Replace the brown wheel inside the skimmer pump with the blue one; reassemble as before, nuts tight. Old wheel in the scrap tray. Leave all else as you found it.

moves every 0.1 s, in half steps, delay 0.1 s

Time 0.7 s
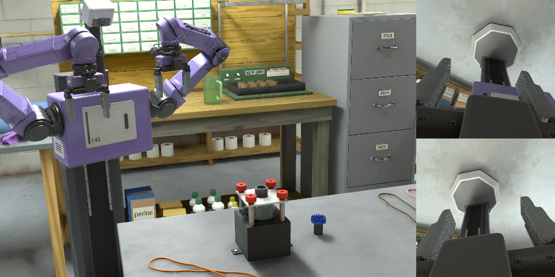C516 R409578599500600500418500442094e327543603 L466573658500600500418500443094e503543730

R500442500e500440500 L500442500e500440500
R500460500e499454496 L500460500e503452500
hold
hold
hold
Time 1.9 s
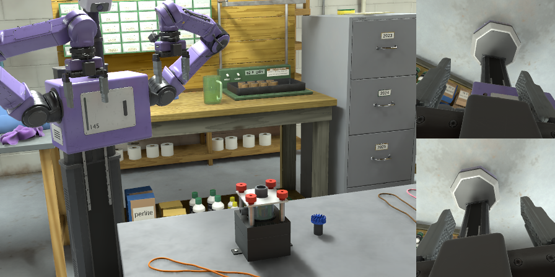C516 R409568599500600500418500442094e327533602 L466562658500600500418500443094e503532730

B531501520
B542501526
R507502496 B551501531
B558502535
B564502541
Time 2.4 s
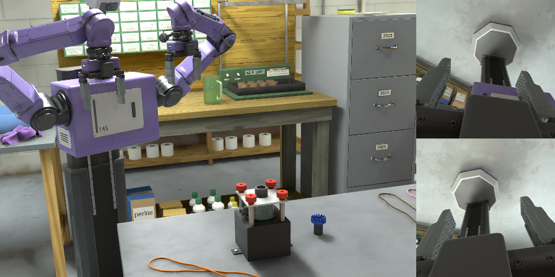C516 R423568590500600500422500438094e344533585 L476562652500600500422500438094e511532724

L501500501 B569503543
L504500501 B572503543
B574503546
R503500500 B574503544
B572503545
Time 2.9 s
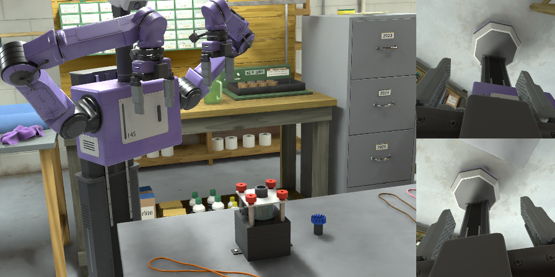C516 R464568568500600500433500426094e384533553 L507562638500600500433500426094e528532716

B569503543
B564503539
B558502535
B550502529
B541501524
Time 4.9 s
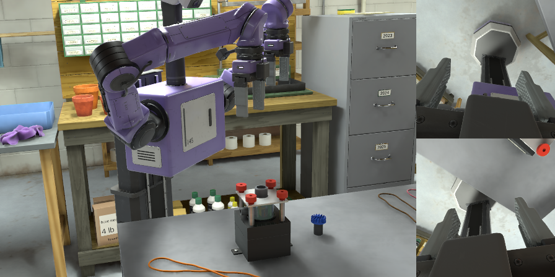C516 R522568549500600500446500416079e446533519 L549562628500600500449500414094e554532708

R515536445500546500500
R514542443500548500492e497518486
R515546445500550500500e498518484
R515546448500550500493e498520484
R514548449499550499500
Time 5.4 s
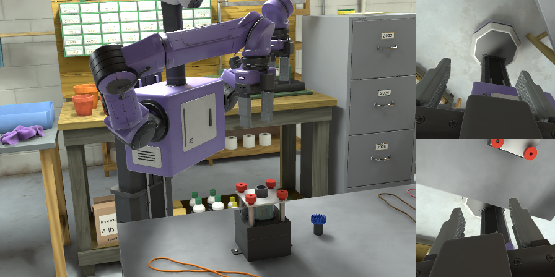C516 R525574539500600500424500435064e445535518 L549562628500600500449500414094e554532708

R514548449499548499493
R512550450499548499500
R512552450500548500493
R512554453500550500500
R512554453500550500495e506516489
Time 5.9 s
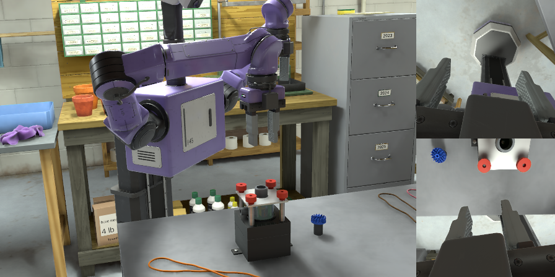C516 R528582530500600500408500460043e445537516 L549562628500600500449500414094e554532708

R512556456500548500500
R511556458499548499497
R510556465499546499500
R508552472499540499500
R506538483500528500500
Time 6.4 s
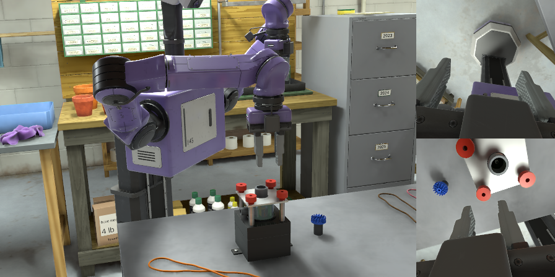C516 R530594521500600500400500495035e446540514 L549562628500600500449500414094e554532708

hold
R500508497
hold
hold
hold
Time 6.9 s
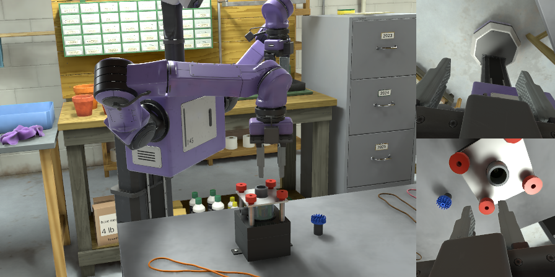C516 R531599519500600500400500508035e447541513 L549562628500600500449500414094e554532708

R499514504
R497528506e499514490
R497540506
R500540503
R499530501
hold
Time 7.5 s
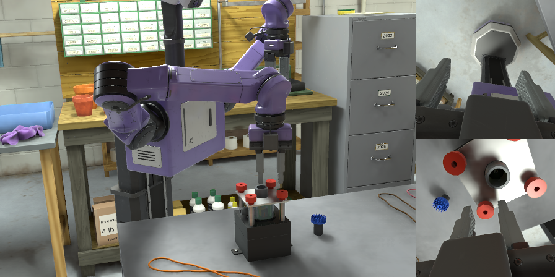C516 R530604519500600500400500508035e447542512 L549562628500600500449500414094e554532708

hold
R500500500499500499465
hold
hold
hold
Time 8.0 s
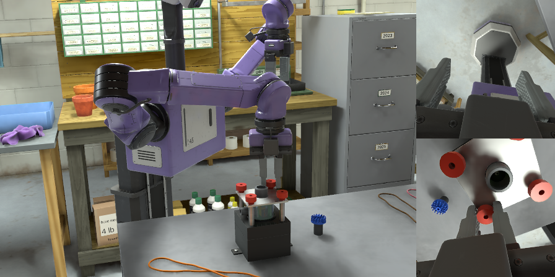C516 R531606519500600500400500508022e447543512 L550562628500600500449500414094e554532708

R499500499500494500500
R500500500500460500500
R499500499500420500500e500526486
R499500499500386500500
R499500499500370500500e498540479
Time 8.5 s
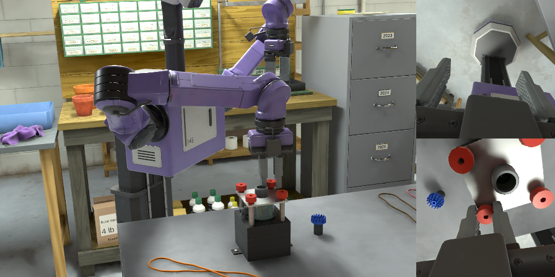C516 R531606519500600500401500485022e447544511 L549562628500600500449500414094e554532708

R499500499500364500500
R499500499500368500510
R499500499500402500504
R503500500500442500500e504518493
R520498497
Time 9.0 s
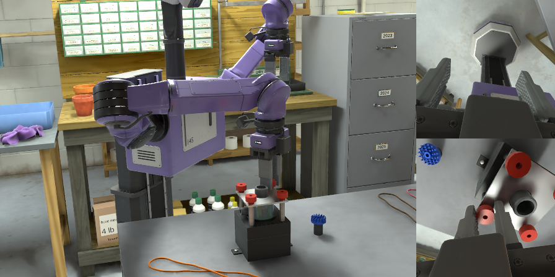C516 R530606519500600500442500418026e447551508 L549562628500600500449500414094e554532708

R534498491
R530498481
R508500480
R470500502
R438500526
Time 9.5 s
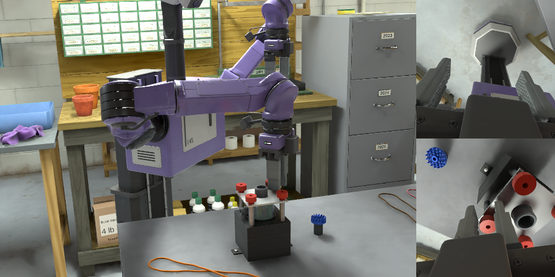C516 R534606517500600500448500415026e451551508 L550562628500600500449500414094e554532708

R442498539
R469498534
R518500504e525496503
R558500478e554494505
R556502463
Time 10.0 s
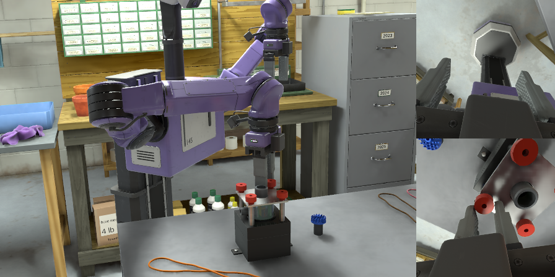C516 R527605522501600500447500415026e445551507 L549562628500600500449500414094e554532708

R529500467
R479500496
R441498523
R442498539
R469498534
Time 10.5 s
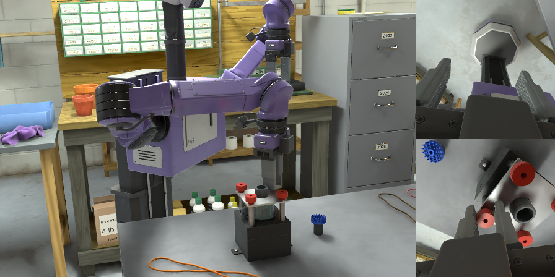C516 R530606519500600500447500415027e448552508 L550563628500600500449500414094e554532708

R518500504e525496503
R559500477e554494505
R558502461
R529502467
R479500496
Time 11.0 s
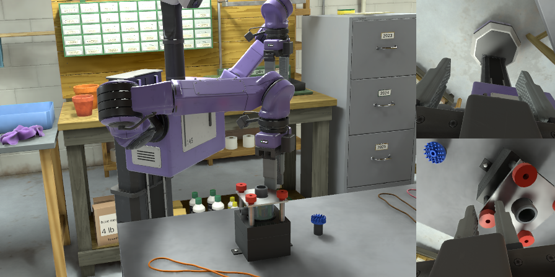C516 R533605518500600500447500415026e450551508 L549562628500600500449500414094e554532708

R441498523
R442498539
R466498537
R502498516
R530500496e528496503
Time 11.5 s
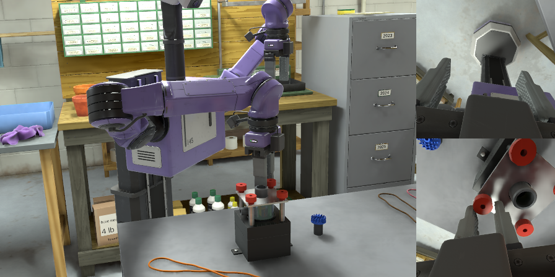C516 R527605521501600500447500415026e444552507 L549562628500600500449500414094e554532708

R531500483
R521500484
R508500491
hold
hold
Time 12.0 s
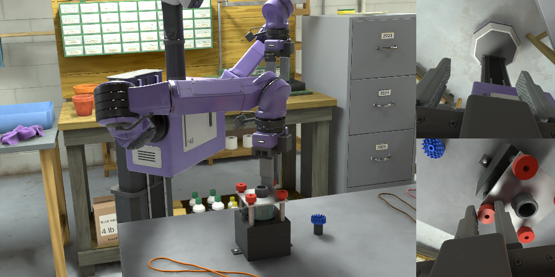C516 R531605520500600500447500415026e447551508 L550562628500600500449500414094e554532708

hold
hold
R500500500
R503500500
R518500496
R534500488
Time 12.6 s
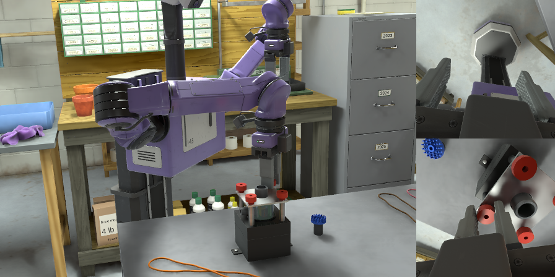C516 R531605519500600500447500415026e447552508 L549562628500600500449500414094e554532708

R528500480
R508500480
R470500502
R439500524e442516490
R442498539
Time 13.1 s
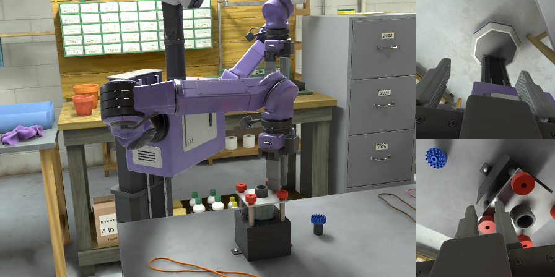C516 R534605517500600500447500415026e450551508 L550562628500600500449500414094e554532708

R469498534
R520500506
R556500477
R556500463
R528500466
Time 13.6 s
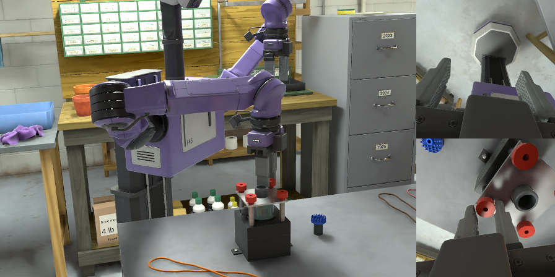C516 R530605520500600500447500415027e447551508 L549562628500600500449500414094e554532708

R480500494
R441500523e445516490
R442498539
R469500534
R520500506
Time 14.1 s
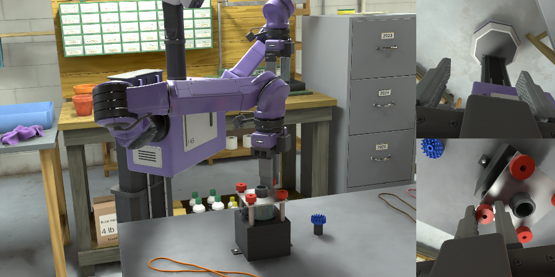C516 R529605520500600500447500415026e445552507 L550563628500600500449500414094e554532708

R559500477
R556500463
R532500464
R494500486e489510494
R470500504e472514492
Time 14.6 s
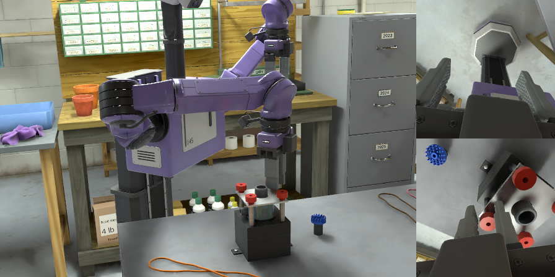C516 R534605517500600500447500415026e450550508 L550562628500600500449500414094e554532708

R469500517e473510493
R479500516
hold
hold
hold
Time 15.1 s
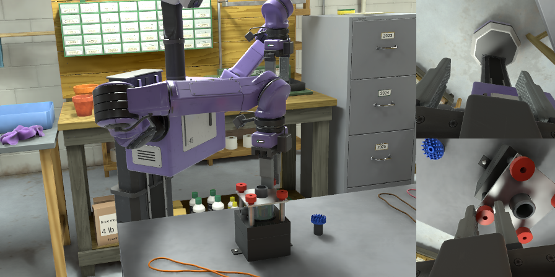C516 R530605519500600500447500415026e447552507 L549562628500600500449500414094e554532708

hold
hold
hold
R520498494
R535498490
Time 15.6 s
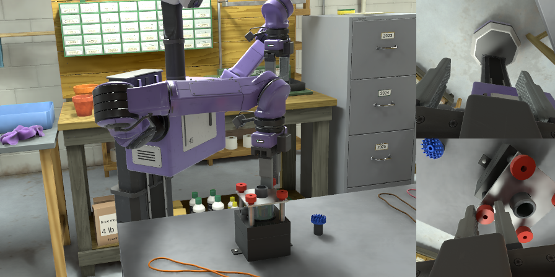C516 R530605519500600500447500415026e447552507 L549562628500600500449500414094e554532708

R532500481
R508500480
R470500502
R438500526
R441498540
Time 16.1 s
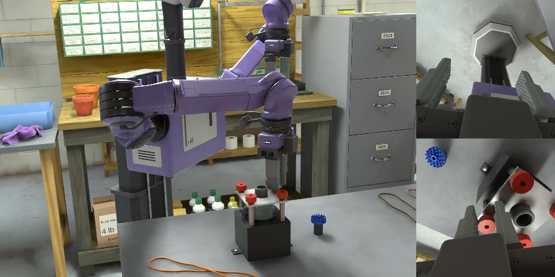C516 R533605517500600500447500415027e450551508 L550563628500600500449500414094e554532708

R468498536e479504499
R517500506e525498503
R559500477e557494505
R559502460
R531500466
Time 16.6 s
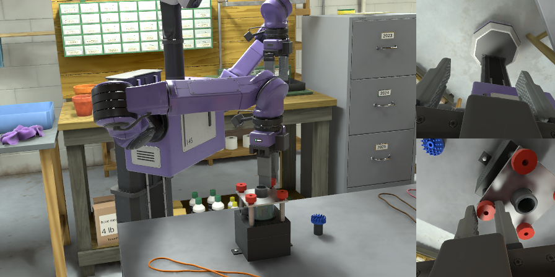C516 R529605520500600500447500415027e447551508 L549562628500600500449500414094e554532708

R479500496
R439498524
R441498540
R468498536
R521500504e525496503
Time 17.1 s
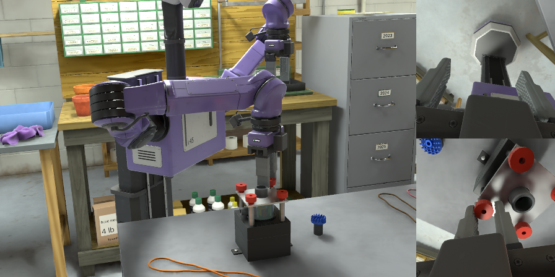C516 R527605521501600500447500415026e445552507 L549562628500600500449500414094e554532708

R562502477e557494505
R559502460
R531502466
R491500486
R467498504
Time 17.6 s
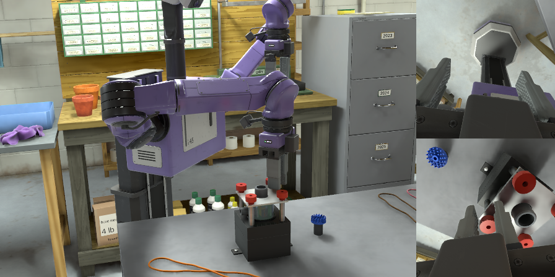C516 R534605517499600500447500415026e451551508 L550563628500600500449500414094e554532708

R469498517
R480500514
R494500509
hold
hold
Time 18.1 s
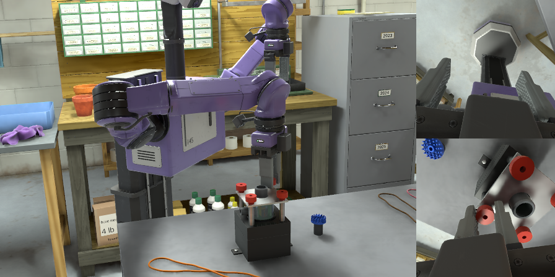C516 R530605519500600500447500415026e447551508 L549562628500600500449500414094e554532708

hold
hold
hold
R499500499500500500474
hold
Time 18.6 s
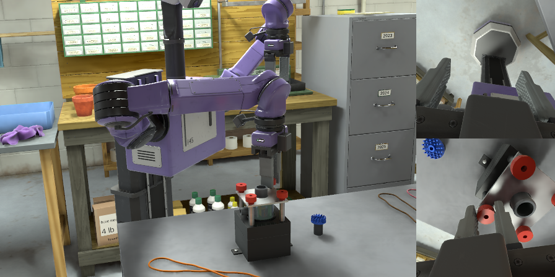C516 R531605519500600500447500415025e447551508 L549562628500600500449500414094e554532708

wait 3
R500496500
R500492500
R500490500
hold
hold
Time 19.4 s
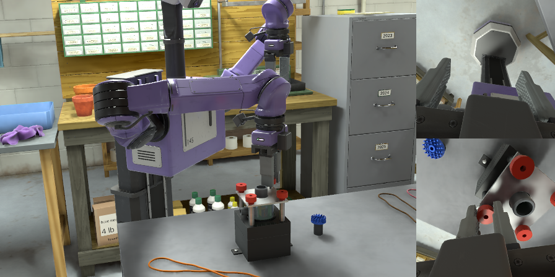C516 R530604519500600500447500415023e447551508 L549562628500600500449500414094e554532708

hold
hold
R504484507500506500500
R509470517500514500500
R523474539500526500500e526474514
R534492562500536500500e541472518
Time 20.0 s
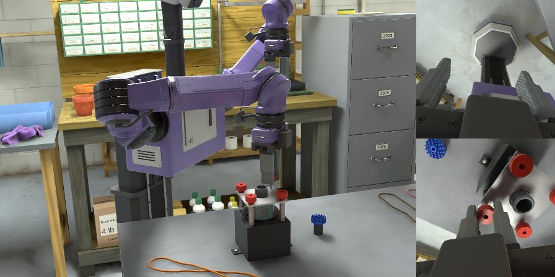C516 R531602520500600500445500416023e448549508 L549562628500600500449500414094e554532708

R543524576500544500500
R546550579500548500500
R543570573501550499500
R537584565501550499500
R530594555501550499500e552506510
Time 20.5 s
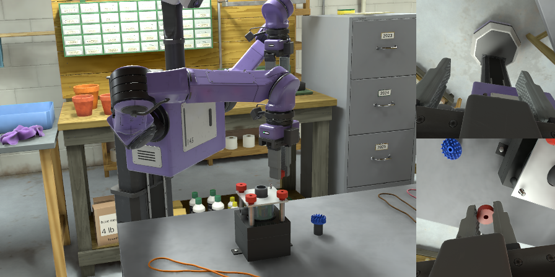C516 R538606533499600500425499434023e457544512 L549562628500600500449500414094e554532708

R524602544501550499500e550514507
R519606532501550499500e542520503
R513608524500548497500e540522503
R507604516500542497500e535524501
R504594510499534499500e531526500
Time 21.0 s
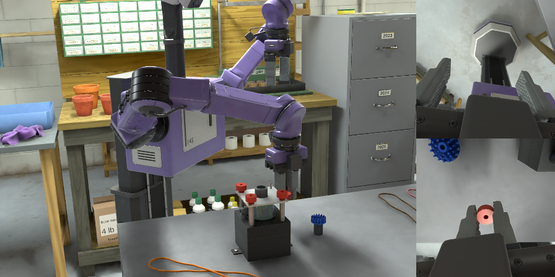C516 R543624541500600500407500462023e467546514 L549562628500600500449500414094e554532708

R501574504e524522498
R501552501500512500500
R500530500
hold
hold
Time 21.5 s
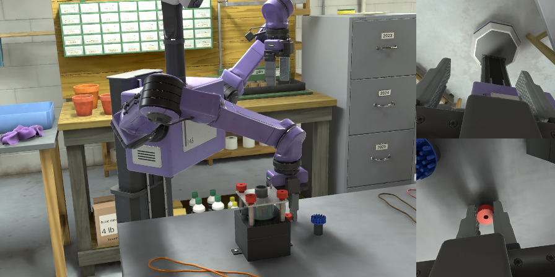C516 R544638542500600500403500477023e472550514 L549562628500600500449500414094e554532708

hold
hold
R500502500500498500512
hold
hold
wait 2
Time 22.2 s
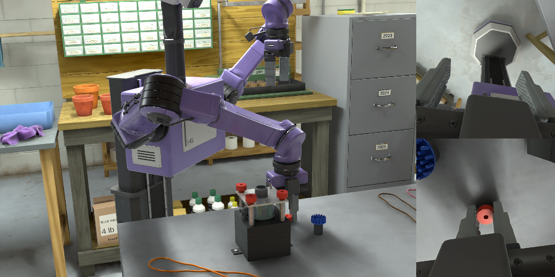C516 R544639542500600499403500477023e472550514 L549562628500600500449500414094e554532708

hold
R500496500
R499476499500502500500
R499450499
R497412494500508500500e473466507
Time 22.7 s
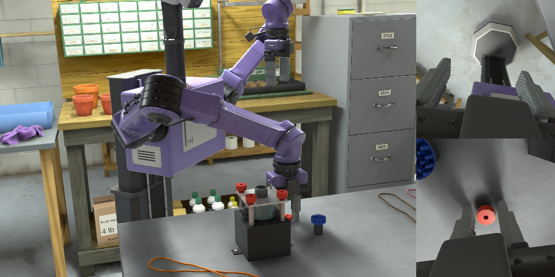C516 R544639542500600500403500477035e472550514 L549562628500600500449500414094e554532708

R491384489500512500500e459458507
R484366476500516500500e445454507
R476362459500516500500e435456506
R463368441501518501500e428464502
R454378424501518501500e421474498
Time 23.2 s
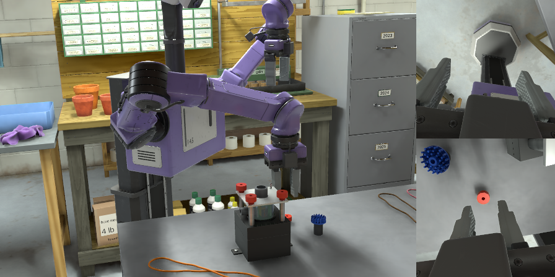C516 R542618539501600499401501484035e464542515 L549562628500600500449500414094e554532708

R443396407501518501500e418486492
R436414394501518501500e416500488
R429434382499518501500e416512485
R424456375499518501500e419524482
R423480370499518501500e424536481
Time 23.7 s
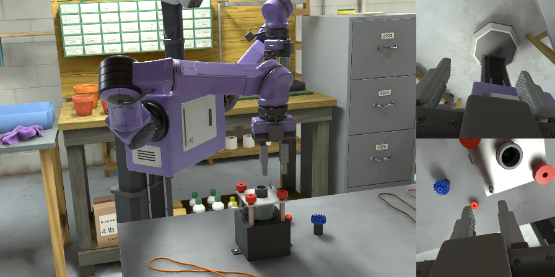C516 R532598522501600500400501495035e448540514 L549562628500600500449500414094e554532708

R424500375500518503500e432542481
R437520396500516503500e446544481
R453532423500512503500
R471530455499508501500
R486520477
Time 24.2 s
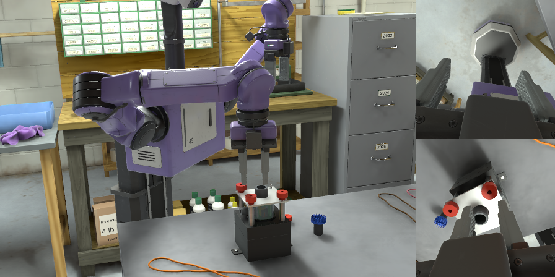C516 R519597501501600500400501506035e435547510 L549562628500600500449500414094e554532708

hold
hold
hold
hold
R500514500
R500528500
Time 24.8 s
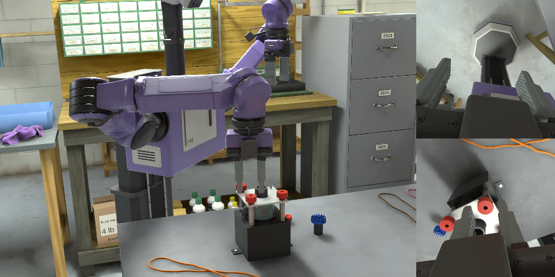C516 R517600498500600500400500508035e434549509 L549562628500600500449500414094e554532708

R500536500
R500536500
R500524500
hold
hold
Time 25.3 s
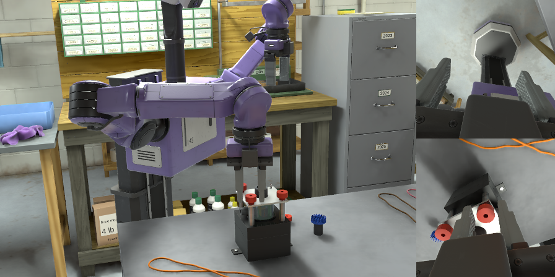C516 R517605498500600500400500508035e434551508 L549562628500600500449500414094e554532708

R500500500500500500465
R500500500
hold
hold
R500500500500494500500
R500500500500460500500
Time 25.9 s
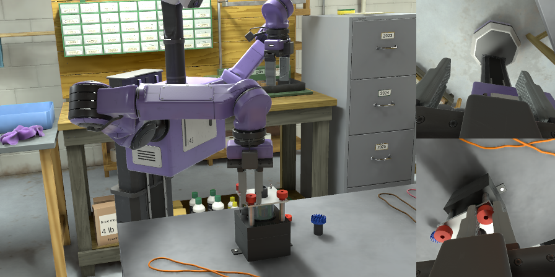C516 R517606498500600500400500508022e434551508 L549562628500600500449500414094e554532708

R500500500499420501500e500520492
R500500500499384501500
R500500500499368501500
R500500500499362501500
R500500500499368501510e500526492
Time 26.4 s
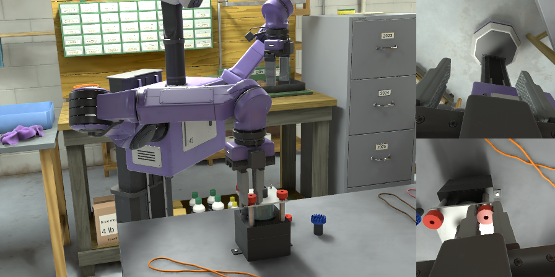C516 R517606498500600500405500469022e434554507 L549562628500600500449500414094e554532708

R499500499499402501504
R501500499500442500500
R518500496
R534500491
R530500481
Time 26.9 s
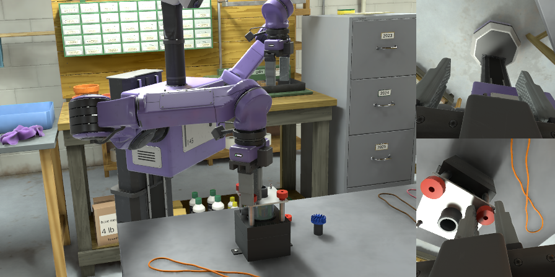C516 R518606497500600500447500415026e434557506 L549562628500600500449500414094e554532708

R508500480
R470498502
R438498526
R441498540
R468498536
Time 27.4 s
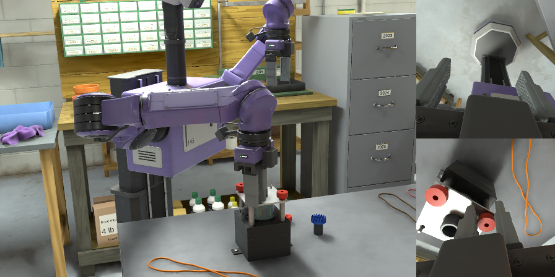C516 R519606497500600500448500415027e434557506 L550563628500600500449500414094e554532708

R518498504
R559500477e561476498
R559502460
R531502466
R477500494
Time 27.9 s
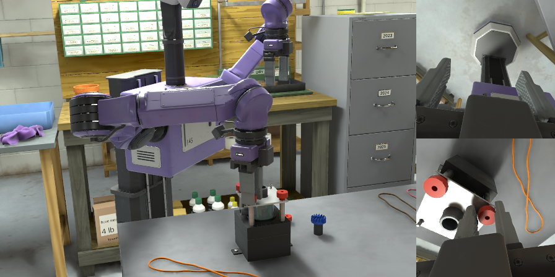C516 R519605497500600500447500415026e436556506 L549562628500600500449500414094e554532708

R438498523499500499500
R441498540
R468498536
R520498506
R558500476
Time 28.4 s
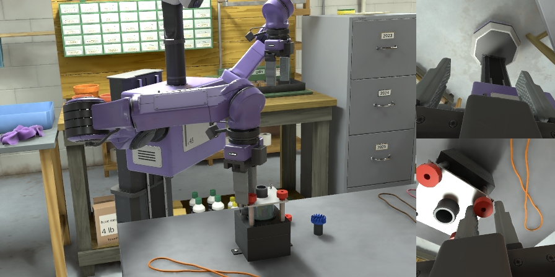C516 R514606500501600500448500415026e430559506 L549562628500600500449500414094e554532708

R559500460
R531500466
R479500496e477518497
R438498523e438536498
R441498540
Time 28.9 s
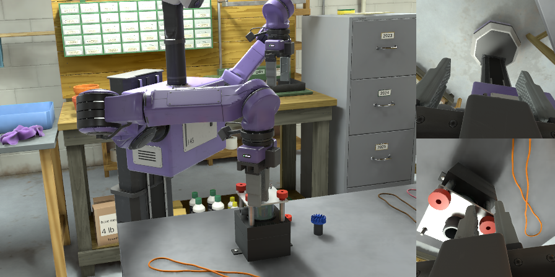C516 R521606495500600500448500415026e437556506 L550563628500600500449500414094e554532708

R465498536
R504498516
R530500496
R532500484
R520500483
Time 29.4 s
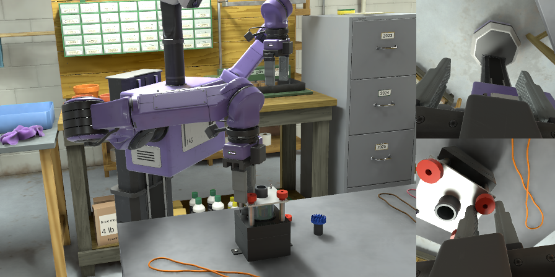C516 R515605500500600500448500415027e432558506 L549562628500600500449500414094e554532708

hold
hold
hold
hold
hold
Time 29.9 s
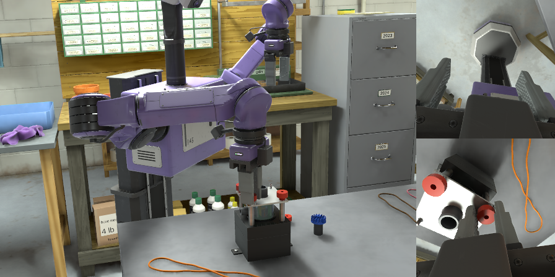C516 R517605498500600500448500415026e434557506 L549562628500600500449500414094e554532708

R500500500
R503500500
R518500496
R534500488
R530500481
R510500479
